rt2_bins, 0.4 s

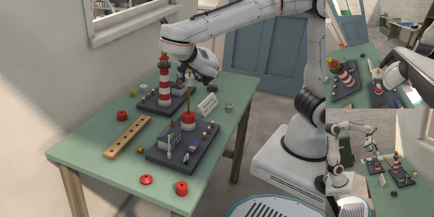R 460 181 248, 50 -25 -83, -47 -89 -1, 26, tips 20 34 177, 21 97 178, 9 64 89, -14 61 79, -31 59 72. Base. Camera -68 939 666, 57 -64 -51, -76 -65 -2

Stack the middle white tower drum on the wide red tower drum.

0 128 128 58 128 128 128 235 128 128 128 128 128 128 128 128 128 128 128 128 128 128 128 128 128 128
